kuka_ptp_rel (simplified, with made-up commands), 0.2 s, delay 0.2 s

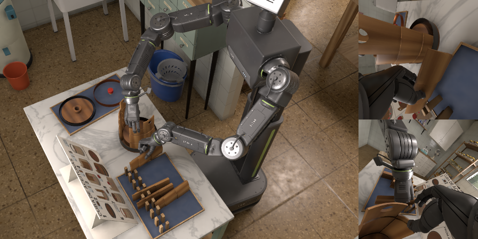R joints 71 25 -96 69 111 -37 -42, 574 -21 221, -4 11 -99, 34 93 9, 38, tips 12 14 104, 20 65 105, 5 65 105, -8 34 54, -18 33 49. L joints 40 21 -67 76 25 -49 -30, 572 76 115, 46 40 -79, -29 91 30, 4, tips 13 -32 104, 20 -49 105, 5 -48 105, -8 -34 50, -18 -34 45. Torso joints 922. Base. Camera 836 906 1637, -26 -52 -82, -92 38 6

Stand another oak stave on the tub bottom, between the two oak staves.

R: PTP_REL {A1 3.82, A2 -1.48, A3 0.99, A4 0.69, A5 3.41, A6 -6.22, A7 6.04}
L: PTP_REL {A1 -4.49, A2 5.45, A3 0.59, A4 9.33, A5 -9.35, A6 6.27, A7 1.07}
L: GRIP(0.0)
L: SET_ring({ring_x 0.1, ring_y -0.9, ring_z -1.6})
L: SET_little({little_x -0.3, little_y -1.0, little_z -0.6})
